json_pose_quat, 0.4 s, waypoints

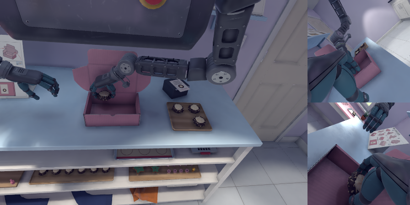R 285 52 100, 22 0 -98, 10 100 2, 61, tips 14 9 124, 24 84 125, 6 85 125, -10 43 56. L 218 274 153, 13 -32 -94, 6 95 -31, 62, tips 15 -8 125, 21 -86 126, 4 -86 125, -13 -86 122. Base. Camera -376 -10 624, 74 -21 -64, -16 -98 13
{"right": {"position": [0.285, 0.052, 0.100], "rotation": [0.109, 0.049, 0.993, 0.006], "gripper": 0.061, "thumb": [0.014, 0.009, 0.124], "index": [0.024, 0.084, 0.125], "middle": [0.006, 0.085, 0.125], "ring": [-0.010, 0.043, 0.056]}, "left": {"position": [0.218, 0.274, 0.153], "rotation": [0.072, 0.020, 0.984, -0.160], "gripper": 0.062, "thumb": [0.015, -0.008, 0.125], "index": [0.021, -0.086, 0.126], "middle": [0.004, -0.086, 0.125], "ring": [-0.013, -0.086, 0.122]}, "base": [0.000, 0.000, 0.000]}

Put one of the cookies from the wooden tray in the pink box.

{"right": {"position": [0.291, 0.057, 0.039], "rotation": [0.108, 0.047, 0.993, 0.010], "gripper": 0.046, "thumb": [0.015, 0.025, 0.123], "index": [0.023, 0.077, 0.125], "middle": [0.006, 0.075, 0.123]}, "left": {"position": [0.218, 0.274, 0.154], "rotation": [0.070, 0.020, 0.985, -0.157], "gripper": 0.063}}
